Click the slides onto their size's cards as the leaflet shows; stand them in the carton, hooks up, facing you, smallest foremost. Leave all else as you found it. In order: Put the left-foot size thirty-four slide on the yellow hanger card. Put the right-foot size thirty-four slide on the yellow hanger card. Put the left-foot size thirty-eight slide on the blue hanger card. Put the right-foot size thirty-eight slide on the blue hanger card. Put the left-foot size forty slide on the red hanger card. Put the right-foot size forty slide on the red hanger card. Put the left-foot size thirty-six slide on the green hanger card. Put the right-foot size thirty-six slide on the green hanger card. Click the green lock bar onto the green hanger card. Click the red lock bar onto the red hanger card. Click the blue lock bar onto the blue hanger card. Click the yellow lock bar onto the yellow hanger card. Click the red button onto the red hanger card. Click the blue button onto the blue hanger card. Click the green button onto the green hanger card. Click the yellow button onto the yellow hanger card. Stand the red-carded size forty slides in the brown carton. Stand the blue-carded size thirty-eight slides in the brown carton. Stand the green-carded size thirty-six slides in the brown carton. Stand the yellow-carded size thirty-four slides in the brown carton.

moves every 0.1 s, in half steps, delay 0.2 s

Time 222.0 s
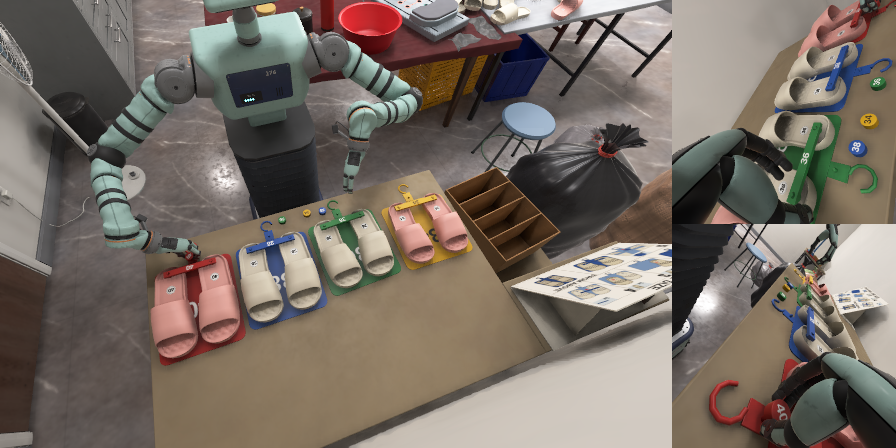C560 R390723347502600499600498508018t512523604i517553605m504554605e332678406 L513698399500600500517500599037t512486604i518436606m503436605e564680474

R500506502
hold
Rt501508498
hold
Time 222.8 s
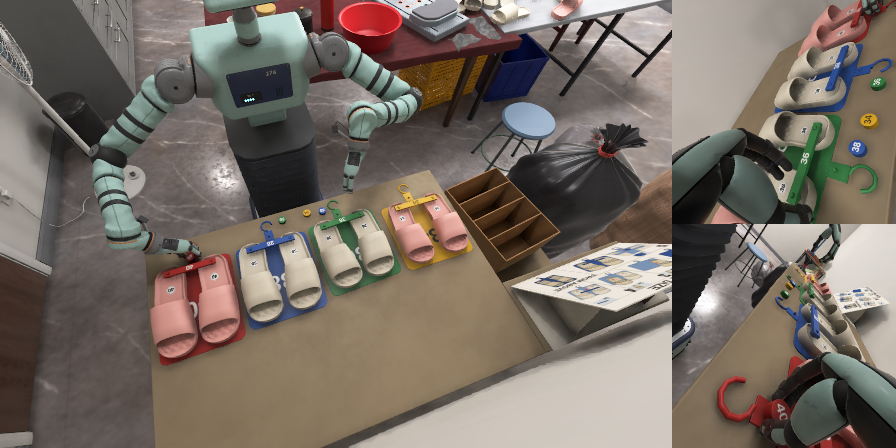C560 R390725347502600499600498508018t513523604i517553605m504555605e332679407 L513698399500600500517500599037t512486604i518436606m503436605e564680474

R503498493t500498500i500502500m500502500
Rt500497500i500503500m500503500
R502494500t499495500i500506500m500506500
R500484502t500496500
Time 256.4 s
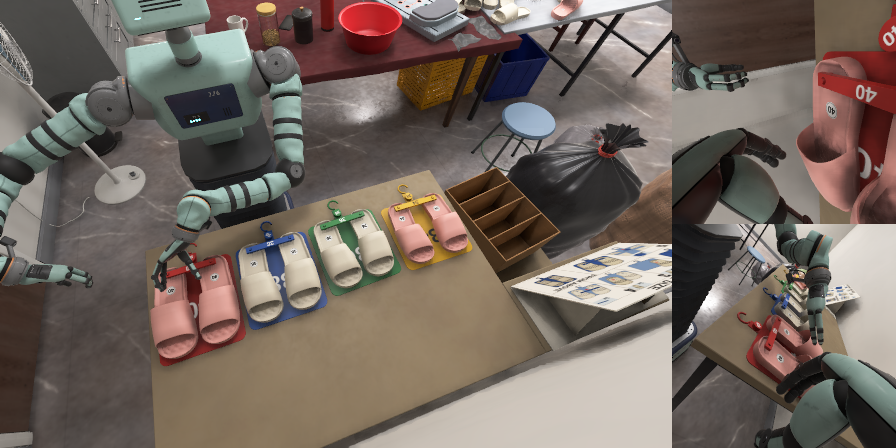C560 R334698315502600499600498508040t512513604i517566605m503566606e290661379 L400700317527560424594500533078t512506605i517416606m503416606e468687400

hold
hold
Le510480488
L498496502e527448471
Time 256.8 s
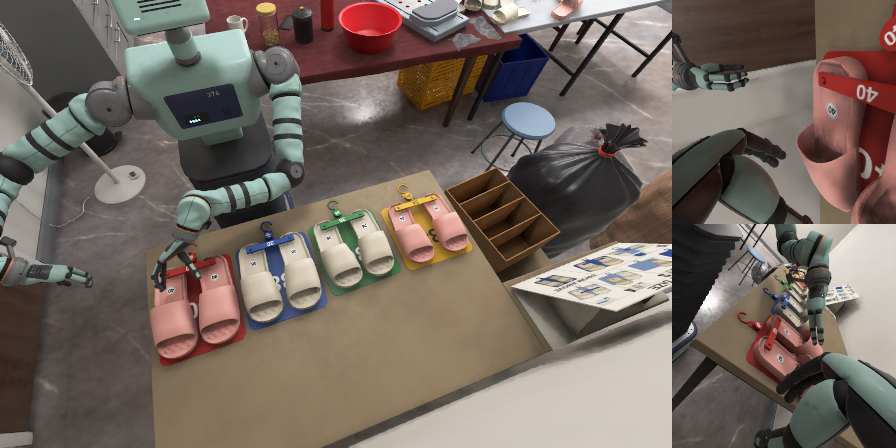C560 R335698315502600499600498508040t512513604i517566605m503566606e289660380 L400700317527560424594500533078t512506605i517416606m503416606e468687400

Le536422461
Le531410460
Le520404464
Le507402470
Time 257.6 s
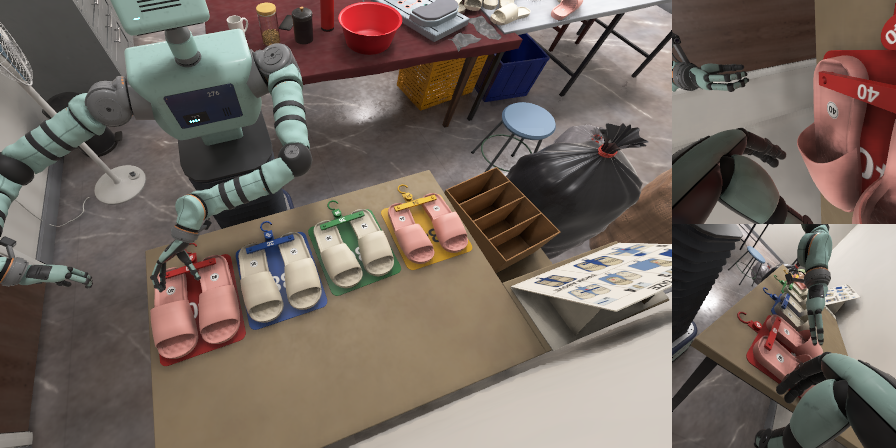C560 R334698315502600499600498508040t512513604i517566605m503566606e290660380 L400700317527559424594501533078t512506605i517416606m503416606e475656389

hold
hold
L501526504
L502556502
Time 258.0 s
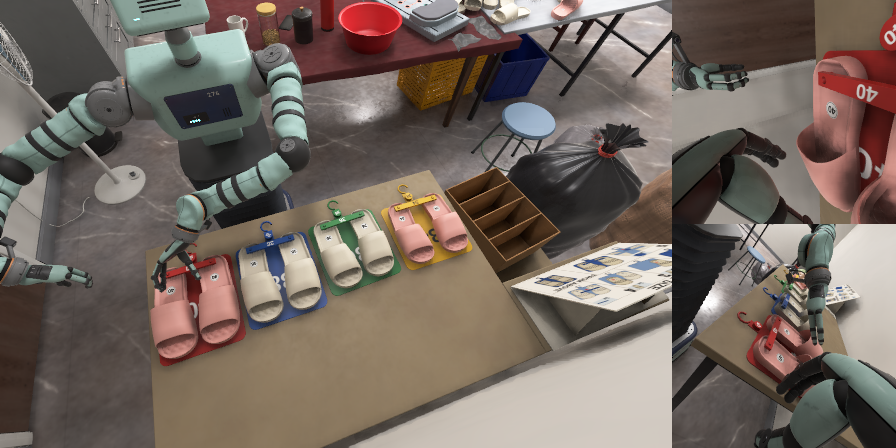C560 R335698315502600499600498508040t512513604i517566605m503566606e289661380 L400700317526560424594500533078t512506605i517416606m503416606e475653388

L505570493500498500500e481544506
L509570484
L510554478
L512532476
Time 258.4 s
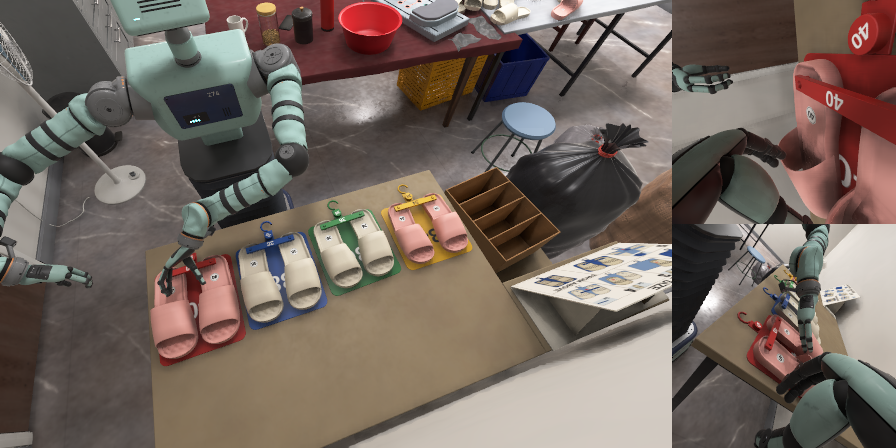C560 R335698315502600499600498508040t512513604i517566605m503566606e289661380 L401710316527560425594500534078t512506605i517416606m503416606e473660389

L509512484
hold
hold
Lt500498500i500501500m500502500
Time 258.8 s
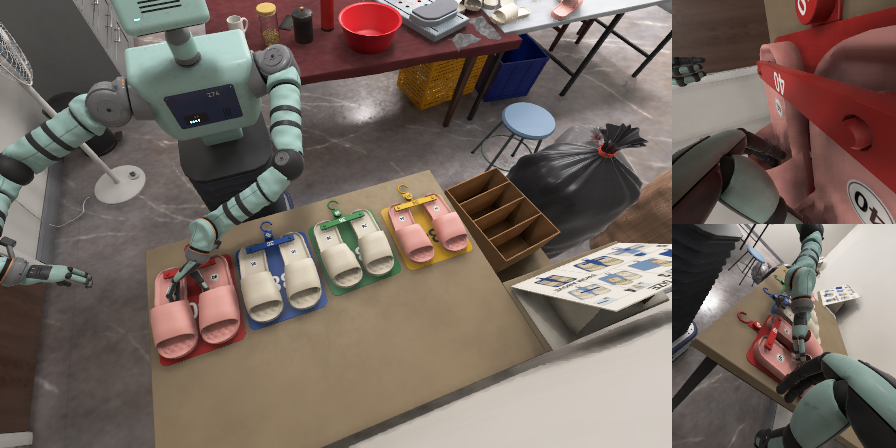C560 R335698315502600499600498508040t512513604i517566605m503566606e289661380 L403719311527560425594500534078t512506605i517416606m503416606e470665390

Lt500496500i500503500m500504500
Lt500496500i500503500m500504500
Lt500496500i500503500m500504500
Lt500496500i500503500m500504500
Lt500496500m500505500
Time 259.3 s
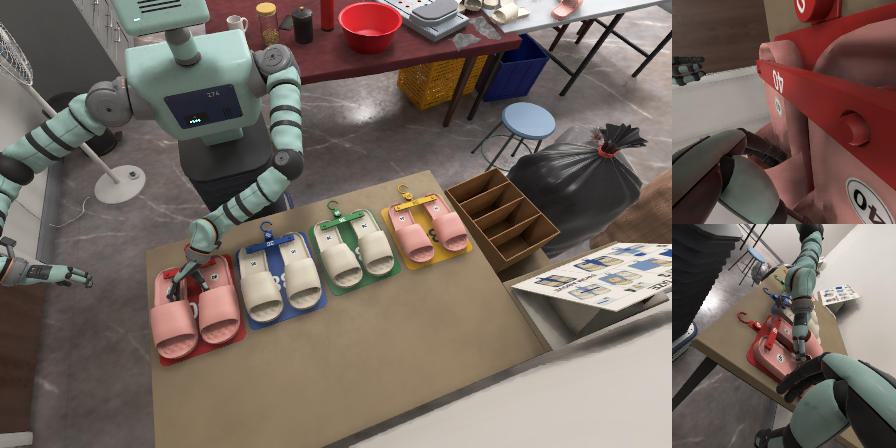C560 R334698315502600499600498508040t512513604i517566605m503566606e289661380 L403719311527560425594500534071t512502605i517419606m503419606e470665390

Lt500497500i500503500m500505500
Lt500497500m500505500
Lt500497500i500502500m500505500
Lt500497500i500502500m500505500
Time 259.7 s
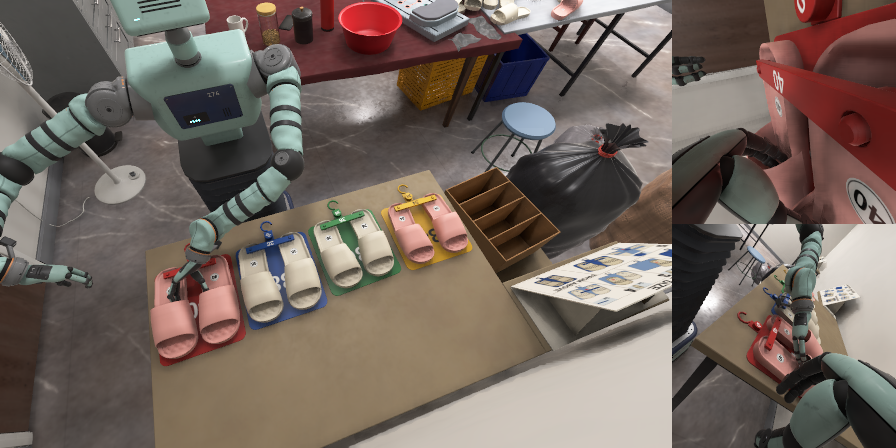C560 R335698315502600499600498508040t512513604i517566605m503566606e289661380 L403719311527560425594500534062t513498605i517422606m503424605e470665390

Lt500497500i500502500m500505500
Lt500497500i500502500m500500499
Lt500497500i501502500m500499500
Lt500497500i501502500
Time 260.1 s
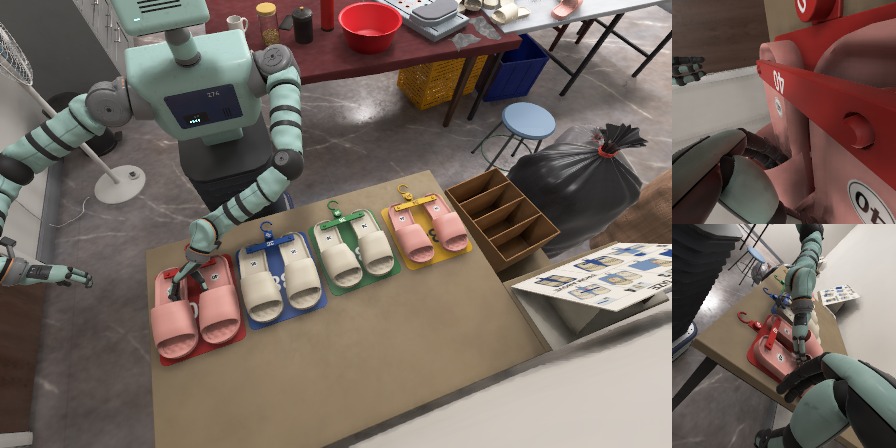C560 R334698315502600499600498508040t512513604i517566605m503566606e289661380 L403719311527560425594500534055t513495605i517425606m503429606e470665390

Lt500497500i500502500m500499500
Lt500497500i500503500
Lt500497500
Lt500496500i500503500
Li500503500
Lt500501500i500503500
Li500503500
Lt500500499i500499500
Lt501489499i500506499m500504500
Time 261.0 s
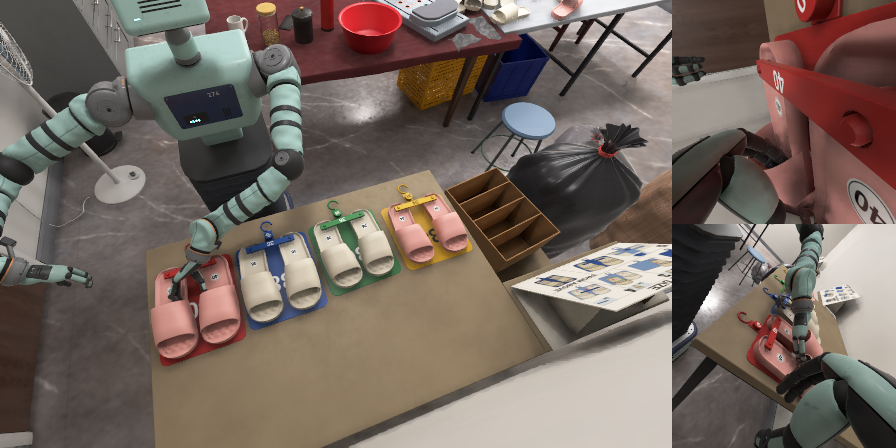C560 R335698315502600499600498508040t512513604i517566605m503566606e289661380 L403719311527560425594500534049t512491605i518431606m503427605e470665390

Lt502474495i499515498m500509499
Lt504461487i499525494m500514497
Lt504460485i499527493m500514497
Lt504459483i500529491m500517496
Lt504460484i500530491
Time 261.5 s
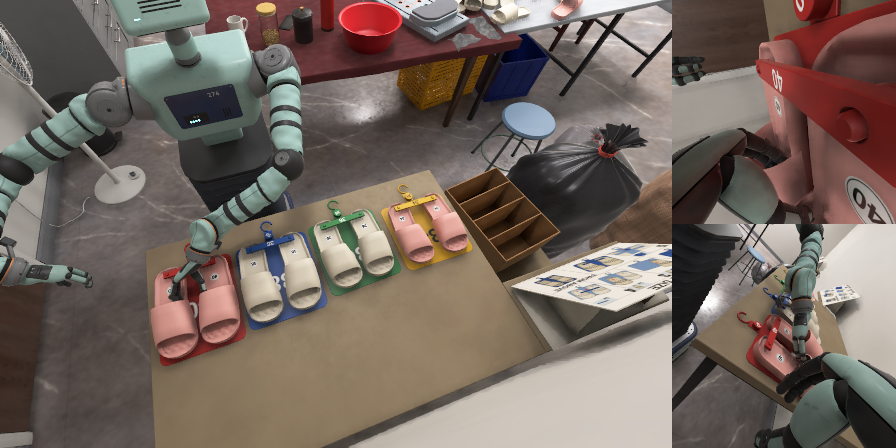C560 R335698315502600499600498508040t512513604i517566605m503566606e289661380 L403719311527560425594500534043t513486604i517432605m503429605e470665390

L501496504500500500500
Lt504460483
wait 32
L501494504
hold
hold
hold
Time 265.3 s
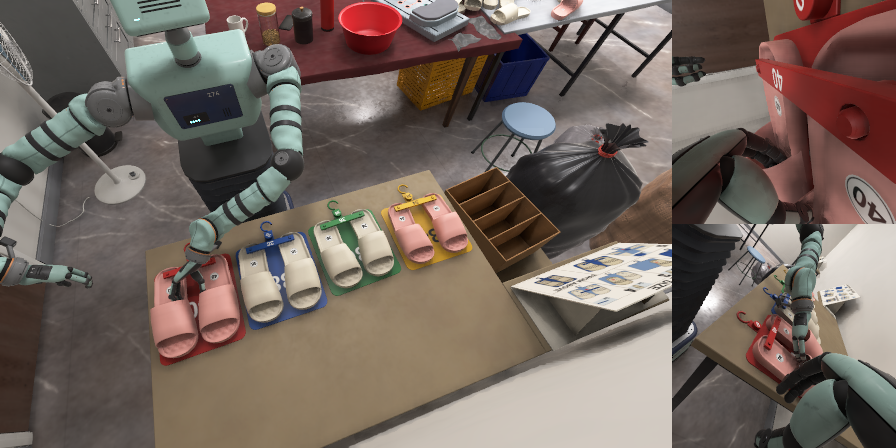C560 R335698315502600499600498508040t512513604i517566605m503566606e289661380 L403719311527560425594500534042t513486604i518432605m504430605e470665390

L501492504
L501486504
L500476502
L502468502
L503464504
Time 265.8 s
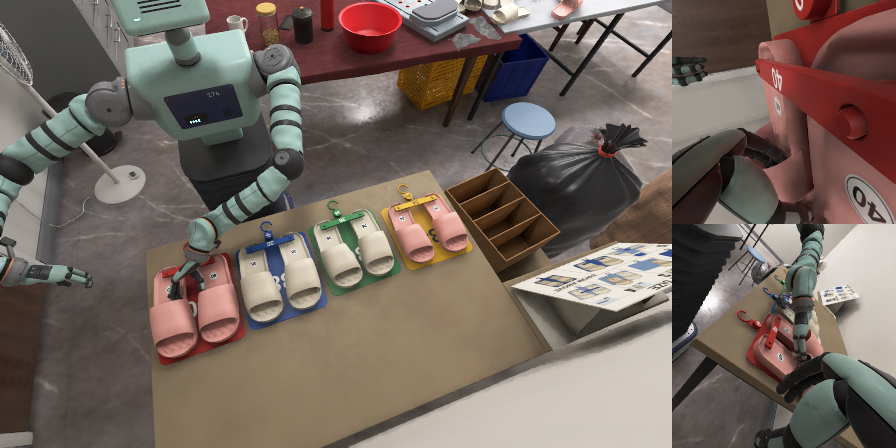C560 R335698315502600499600498508040t512513604i517566605m503566606e289660380 L403718311527560425594500534042t513486604i518432605m504430605e470664389

L501466504
L500476502
hold
hold
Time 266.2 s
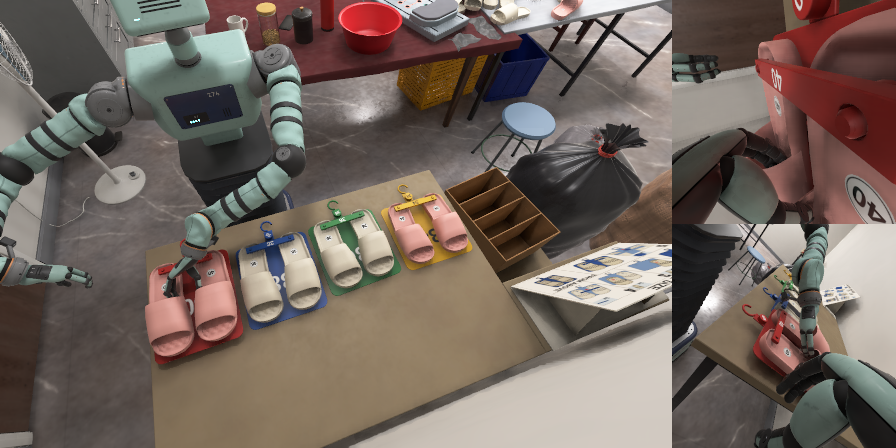C560 R335698315502600499600498508040t512513604i517566605m503566606e289660380 L403712311527560425594500534042t513486604i518432605m504430605e472660388

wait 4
Lm500517496
hold
hold
hold
L507464505498498502500
L514432508499494504500
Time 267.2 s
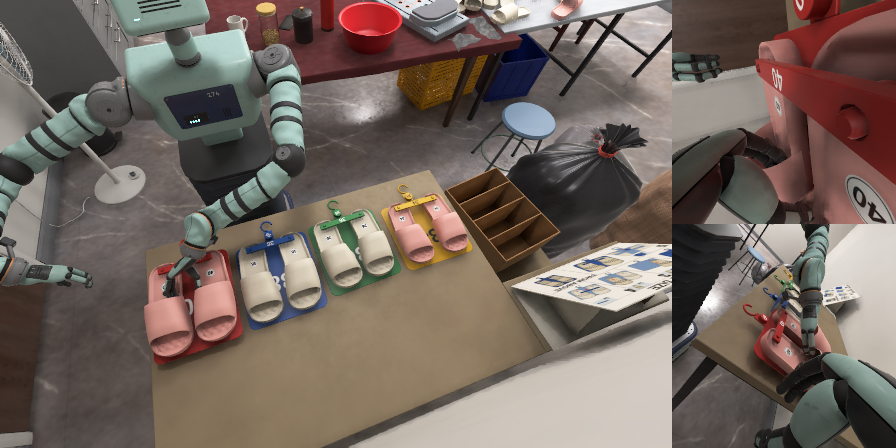C560 R335698315502600499600498508040t512513604i517566605m503566606e289660380 L403711311527560425594500534042t513486604i519432605m504430605e472659388

L531420513496486511500e537468501
L550422515493478519500m500516496e555484510
L560436518490476524500e558504516
L562450519490474524500
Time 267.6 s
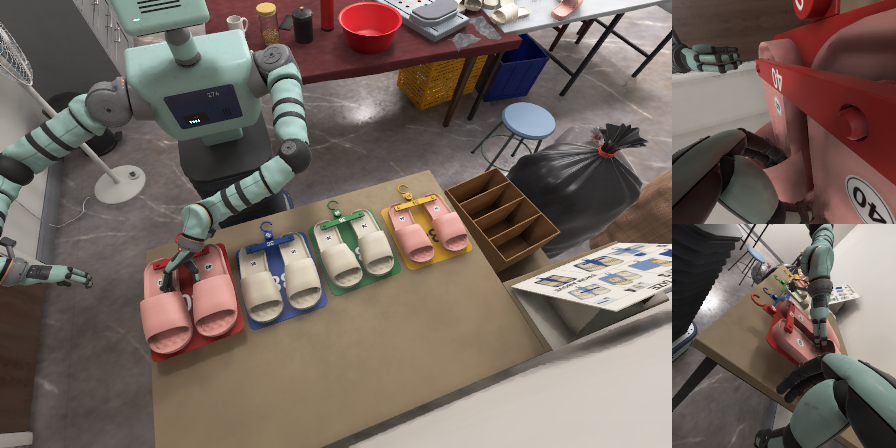C560 R334698315502600499600498508040t512513604i517566605m503566606e289660380 L406700312529560425592505539042t513486604i519432605m504430605e477654388

L562454519490472524500
L562456519490472522500
L560458520490472522500
L562460519490472524500i498529492
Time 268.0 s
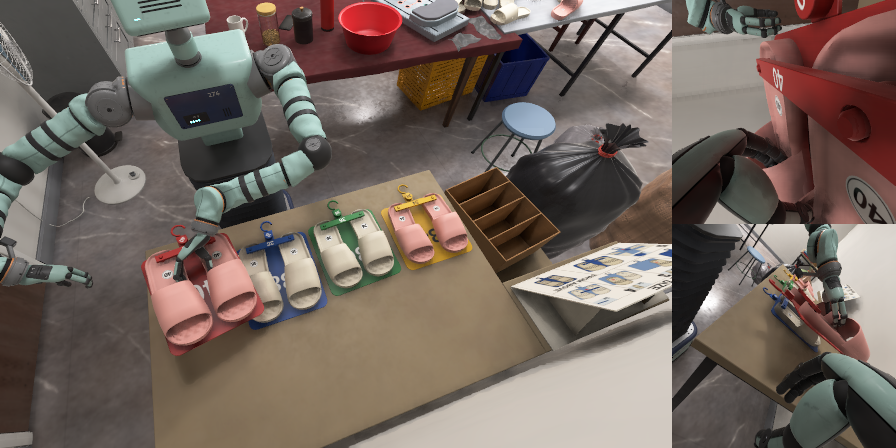C560 R335698315502600499600498508040t512513604i517566605m503566606e289661380 L419689316532561427580524555042t513486604i519433605m504430605e490657393

L562462519490472524500e533518525
L562464517490472522500
L562464519490474522500
L562468519490474524500
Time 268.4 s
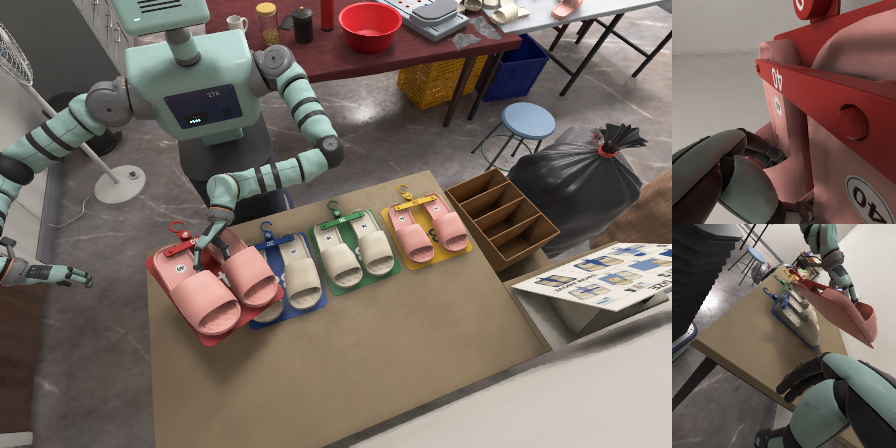C560 R335698315502600499600498508040t512513604i517566605m503566606e289660380 L433681320536562430562540568042t513486604i518433605m504430605e499662399

L562468519490472524500
L562468519490472522500e518520521
L562470519490472522500e518518521
L562470519490472524500t503459483e514522520
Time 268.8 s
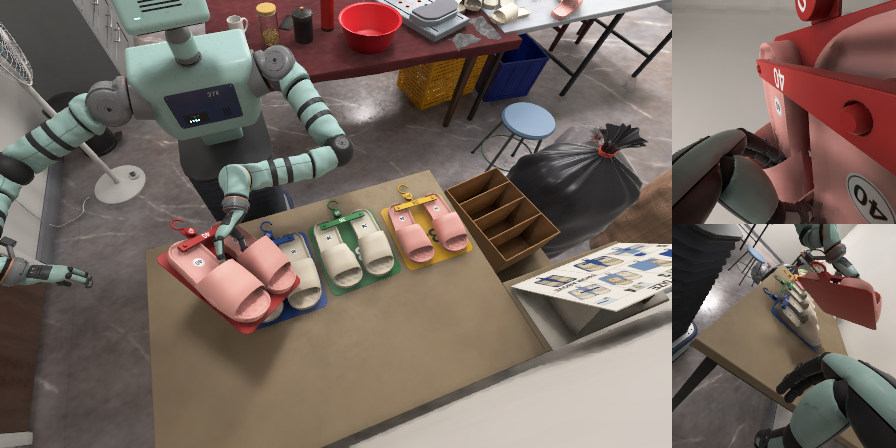C560 R335698315502600499600498508040t512513604i517566605m503566606e290660380 L446675324538564433539554574042t513486604i517432605m504430605e505667405

L562470519490472524500e510522521
L562472519490472522500e508522521
L562474519488472523500e506522519
L562476519488472523500e503524518
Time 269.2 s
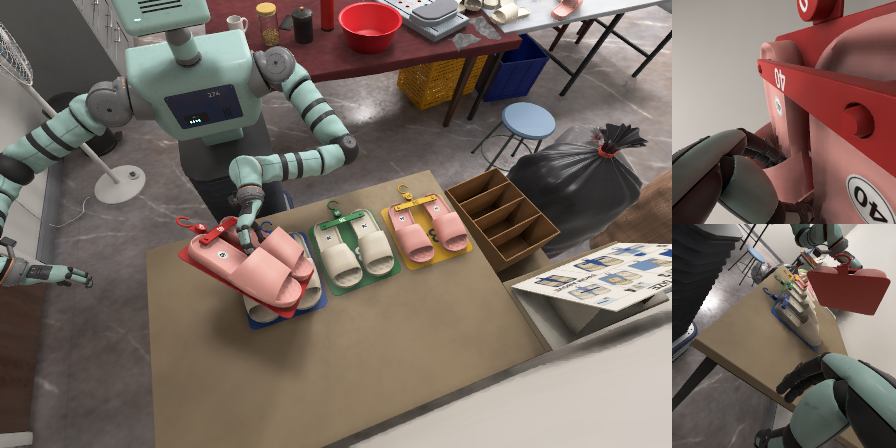C560 R335698315502600499600498508040t512513604i517566605m503566606e289661380 L460669327540566437513564575042t512486604i517433605m504430605e508671410

L562476519490472522500e501522516
L563476521490472524500e501522514
L561478522490472524500e498522513
L562480519490472522500e496522511
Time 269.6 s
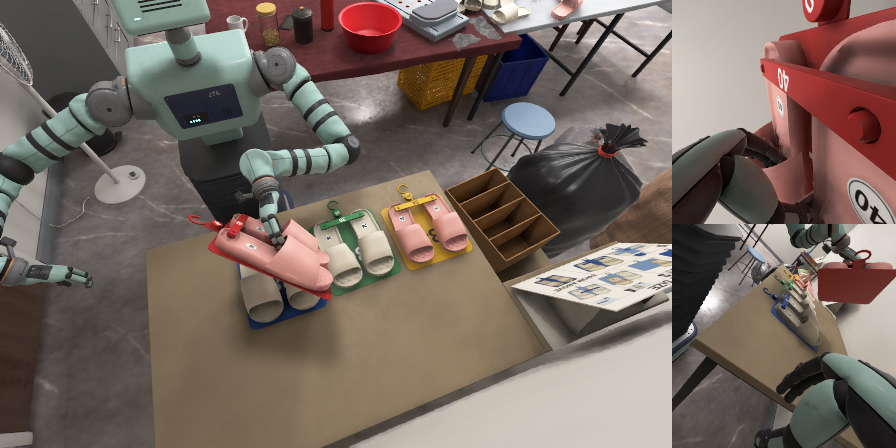C560 R335698315502600499600498508040t512513604i517566605m503566606e290660380 L473664331541569440486570570042t512486604i517433605m504430605e510676414

L562482519488472523500e494520511
L562484519488472523500t505459483e494520509
L563486521490472522500e491518508
L563488521490472522500t506459483e489518506
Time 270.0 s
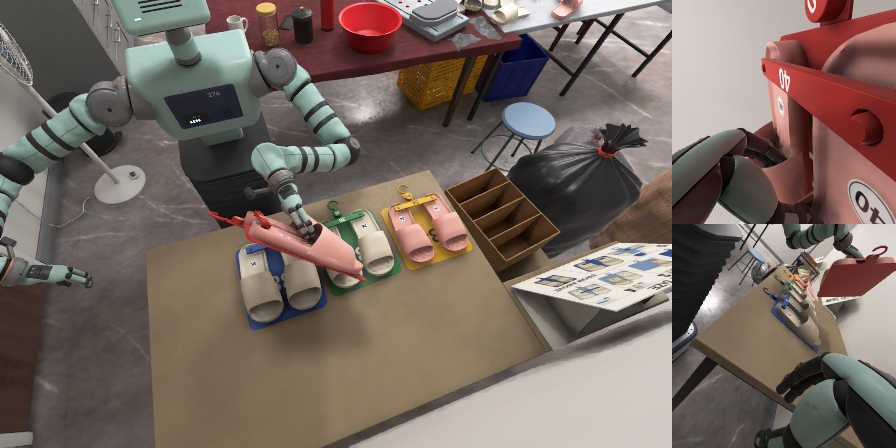C560 R335698315502600499600498508040t512513604i517566605m503566606e289661380 L487661335540571443460570559042t511486604i517433605m504430605e510681418

L562490519488472523500e489516504
L562490519488472523500e488516502
L563494521490472522500e488514502
L563496521490472522500e490512500
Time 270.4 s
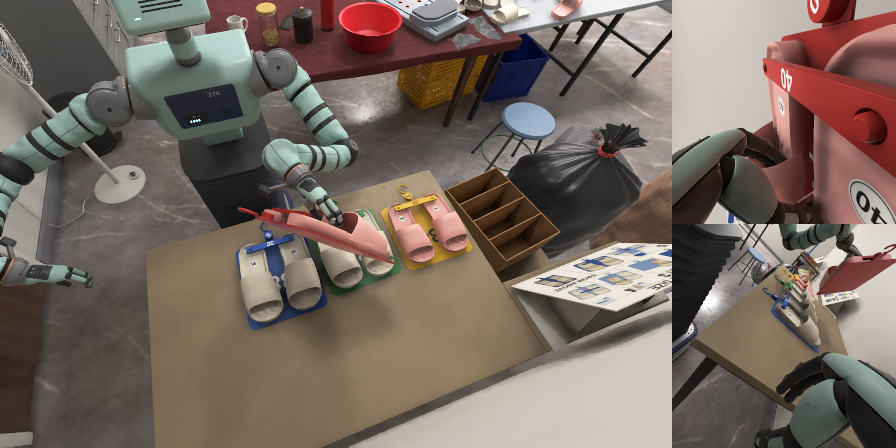C560 R335698315502600499600498508040t512513604i517566605m503566606e289661380 L500659339539574445438565544042t512486604i517433605m504430605e508685420

L563498521488472523500e490510500
L562500519488472523500e487508498
L562500519490472522500e489506498
L561502522490472522500e491504496
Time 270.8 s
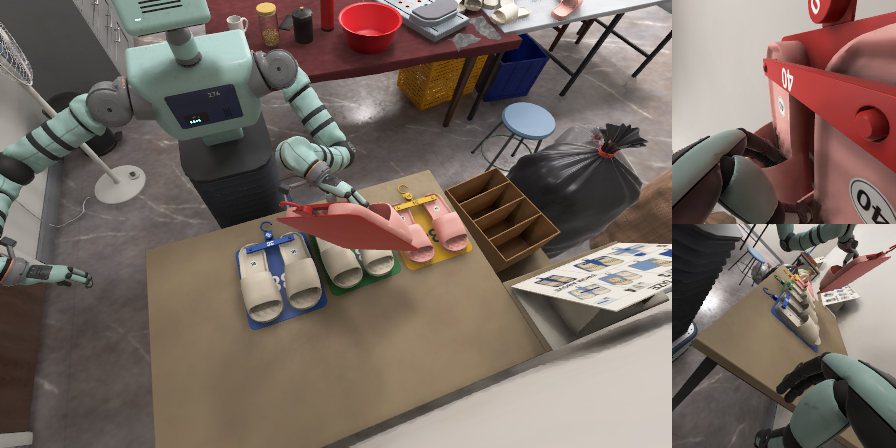C560 R335698315502600499600498508040t512513604i517566605m503566606e289661380 L514659343537576447420555524042t512486604i517433605m504430605e506689420

L563506521488472523500
L562508519488472523500
L562510519488472523500
L561512522488472523500t506459483e497498494
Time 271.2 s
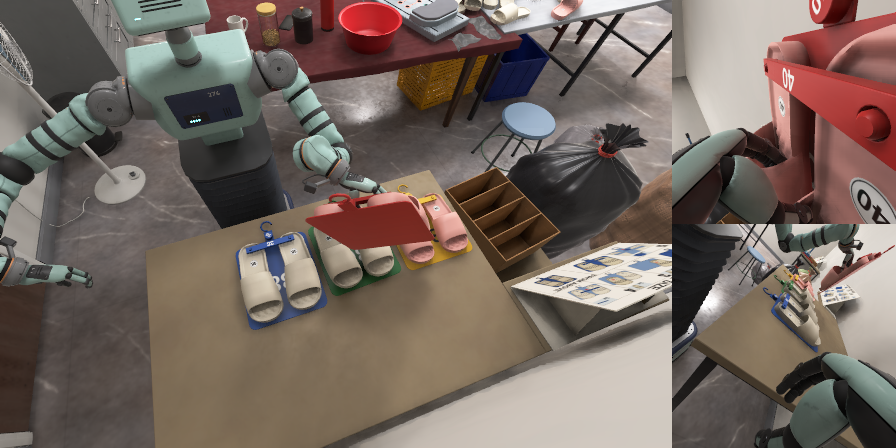C560 R335698315502600499600498508040t512513604i517566605m503566606e290661380 L527660346534578448409541502042t512486604i517432605m504430605e504690420

L561514522490472522500e501496496
L563516521490472522500
L562516519488474523500
L560518520487474521500
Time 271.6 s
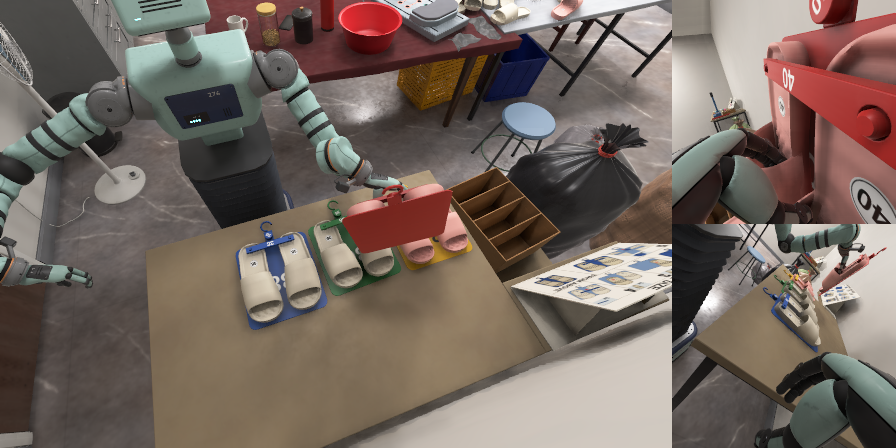C560 R335698315502600499600498508040t512513604i517566605m503566606e289661380 L541664350531580448405524480042t512486604i517432605m504430605e503690419

L556518520489474520500
L552514519491476518500e509486494
L531506513494486509500
L509498506496494503500
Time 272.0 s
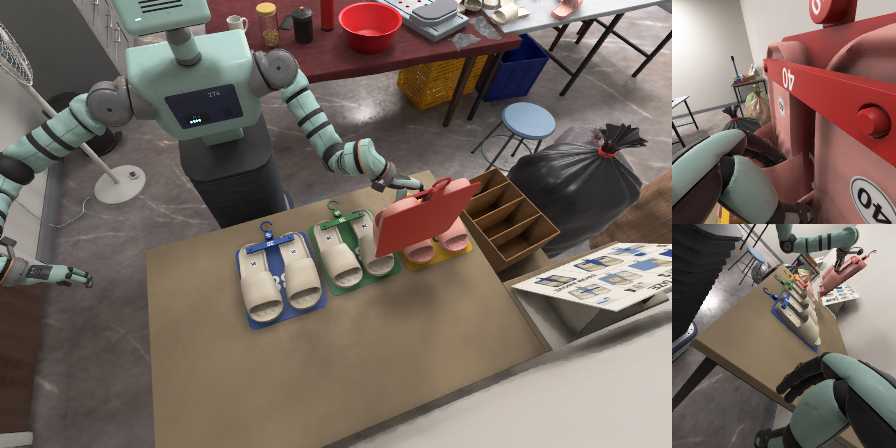C560 R335698315502600499600498508040t512513604i517566605m503566606e289661380 L554669354528580447408506461042t512486604i517432605m504430605e503689417

hold
L498496502
hold
Lt506459483
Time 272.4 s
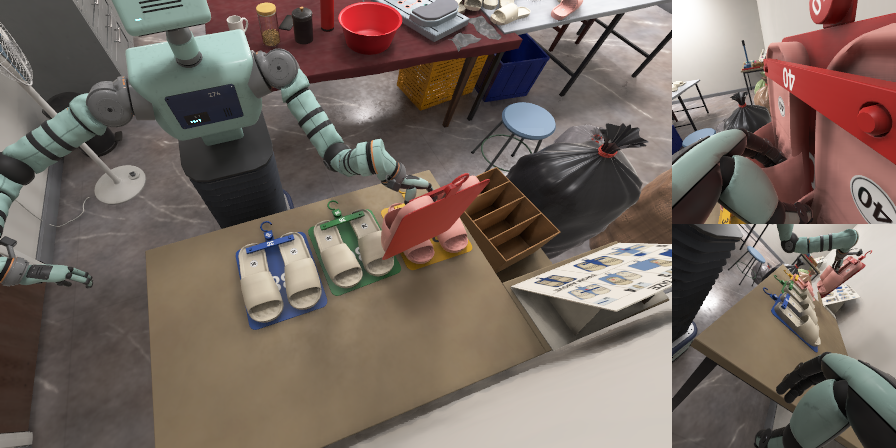C560 R335698315502600499600498508040t512513604i517566605m503566606e289661380 L558670355528580447411500454042t512486604i517432605m504430605e503687417

hold
hold
Lm499516497
hold
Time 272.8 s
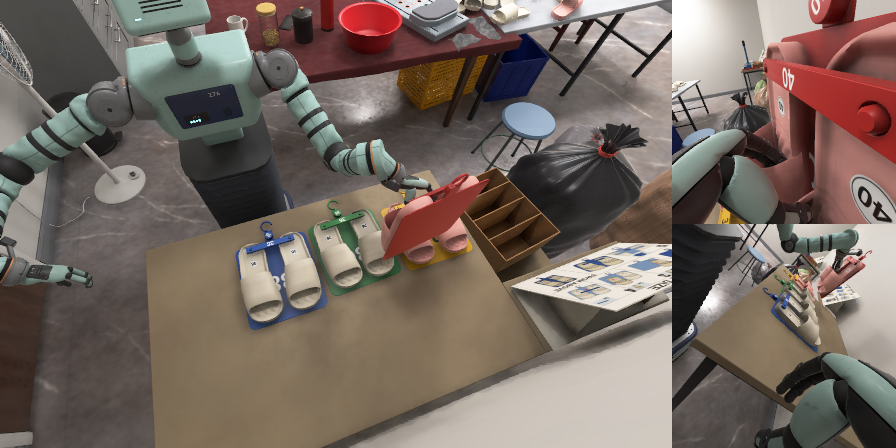C560 R335698315502600499600498508040t512513604i517566605m503566606e289661380 L558670355528580447411500454042t512486604i517432605m504430605e503688417

hold
hold
hold
hold
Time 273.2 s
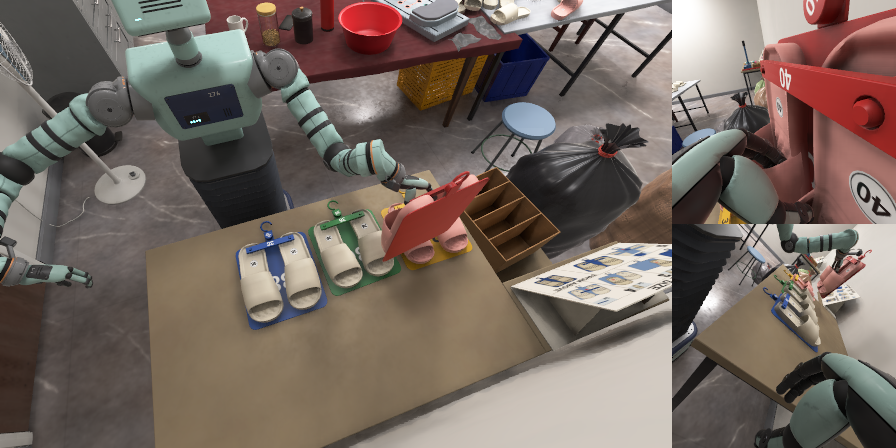C560 R335698315502600499600498508040t512513604i517566605m503566606e289661380 L558670355528580447411500454042t513486604i516432605m502430605e504688417

hold
Lt504459483
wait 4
Lm501516496
Lt504459483
hold
hold
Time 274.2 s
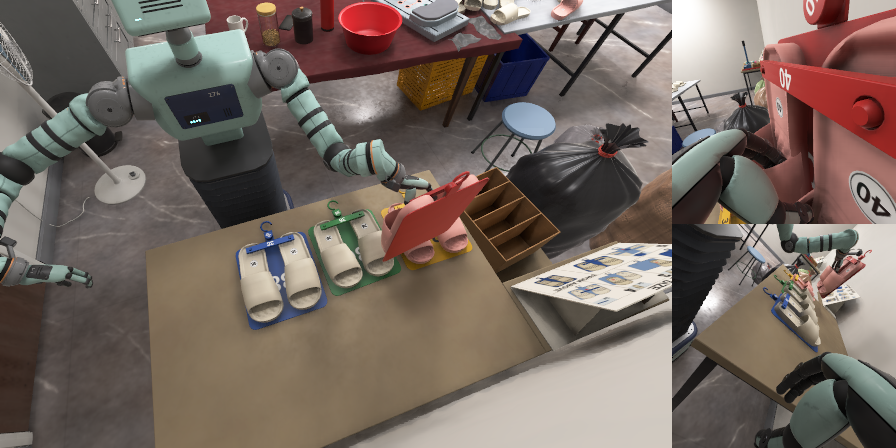C560 R335698315502600499600498508040t512513604i517566605m503566606e289661380 L558670355528580447411500454042t513486604i516432605m502430605e503688417

hold
hold
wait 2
B500502500
Lt504459483 B500503500
